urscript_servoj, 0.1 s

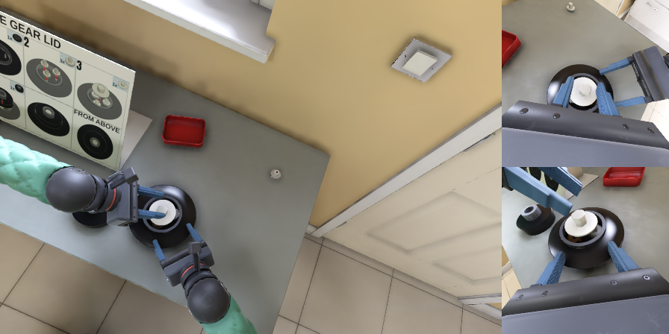R joints 48 43 -56 134 -124 54 14, 609 22 34, 36 77 -52, 91 -42 0, 80. L joints 74 57 -73 137 -121 58 37, 636 92 94, 52 -54 -67, -73 -69 0, 42. Torso joints 453. Camera 471 -118 905, 44 10 -89, 57 -80 18
servoj([0.8347, 0.7558, -0.9796, 2.3308, -2.1649, 0.9382, 0.2412]) # right
rq_move(69) # right
servoj([1.2859, 1.0019, -1.2685, 2.3866, -2.1141, 1.0118, 0.6478]) # left
rq_move(158) # left
set_torso([0.453])

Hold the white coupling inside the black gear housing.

servoj([0.8378, 0.7505, -0.9912, 2.3248, -2.1650, 0.9577, 0.2427]) # right
rq_move(70) # right
servoj([1.2834, 0.9881, -1.2743, 2.3800, -2.1312, 1.0083, 0.6633]) # left
set_torso([0.451])
